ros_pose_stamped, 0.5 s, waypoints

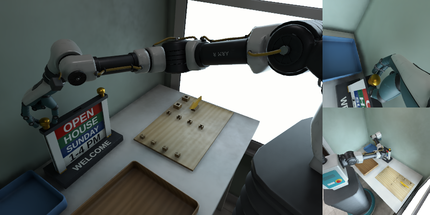R 446 -630 257, -2 0 -100, 92 -40 -1, 34, tips 15 22 124, 24 71 125, 6 72 125, -10 41 65, -21 38 59. Base. Camera 478 -3 698, -49 -65 -58, -81 58 3
pose: {position: {x: 0.4465, y: -0.6300, z: 0.2572}, orientation: {x: -0.835, y: -0.550, z: 0.007, w: 0.004}}
gripper: {position: 0.0345}
thumb: {thumb_x: 0.0147, thumb_y: 0.0219, thumb_z: 0.1241}
index: {index_x: 0.0240, index_y: 0.0712, index_z: 0.1252}
middle: {middle_x: 0.0063, middle_y: 0.0716, middle_z: 0.1253}
ring: {ring_x: -0.0099, ring_y: 0.0406, ring_z: 0.0646}
little: {little_x: -0.0209, little_y: 0.0383, little_z: 0.0587}
base: {forward: 0.0000, left: 0.0000, turn_left: 0.000}

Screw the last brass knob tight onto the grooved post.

pose: {position: {x: 0.4472, y: -0.6335, z: 0.2585}, orientation: {x: -0.610, y: -0.793, z: 0.001, w: 0.002}}
gripper: {position: 0.0349}
thumb: {thumb_x: 0.0144, thumb_y: 0.0218, thumb_z: 0.1242}
index: {index_x: 0.0240, index_y: 0.0707, index_z: 0.1251}
middle: {middle_x: 0.0063, middle_y: 0.0712, middle_z: 0.1254}
ring: {ring_x: -0.0099, ring_y: 0.0406, ring_z: 0.0658}
little: {little_x: -0.0206, little_y: 0.0388, little_z: 0.0590}
